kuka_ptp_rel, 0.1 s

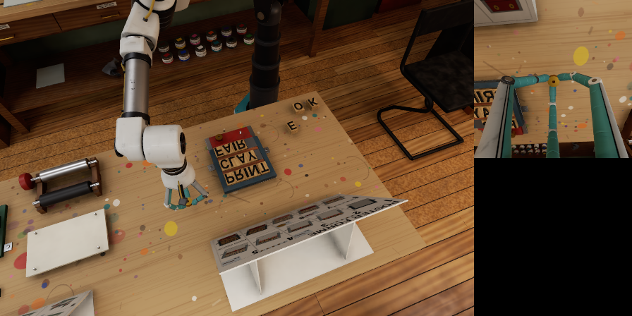R joints 75 99 -104 49 -68 70 -74, 222 -849 50, 0 0 -100, -94 -34 0, 18, tips 0 -15 197, 14 9 198, -13 7 198. Torso joints 429. Base. Camera 559 -1060 839, -32 44 -84, 83 55 -3

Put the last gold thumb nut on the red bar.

GRIP(19.2)
